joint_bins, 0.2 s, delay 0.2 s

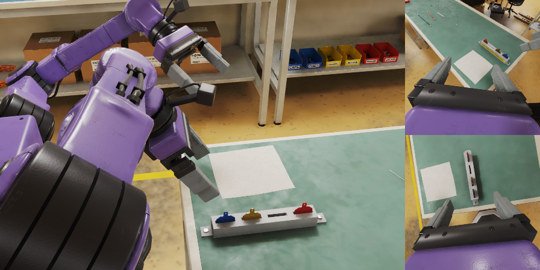R joints 144 2 78 105 83 89 73, 385 94 158, 52 -2 -85, -3 -100 0, 94. L joints 137 110 71 121 100 79 -59, 440 356 187, 60 -64 -48, -76 -65 -8, 94. Torso joints 627. Camera 309 -398 605, 12 79 -60, 99 -16 -2

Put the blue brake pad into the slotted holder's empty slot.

done
